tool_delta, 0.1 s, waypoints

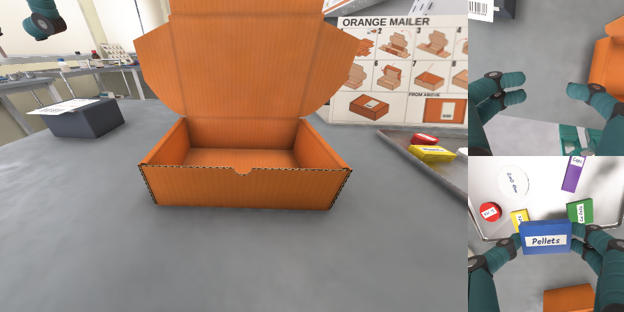R 401 63 209, 2 100 0, -24 1 -97, 55, tips 0 -36 145, 12 36 146, -12 36 147. L -247 -10 220, -3 97 26, 100 3 1, 45, tips 0 32 130, 12 -30 130, -12 -30 130. Base. Head 0 34. Camera 189, 0 56 83, 100 0 0

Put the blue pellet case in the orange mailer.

R432525499500500496485t500514497i500489498m500488498 L500500500500500500501t500501499i500500500m500500500 B500500500 E501500
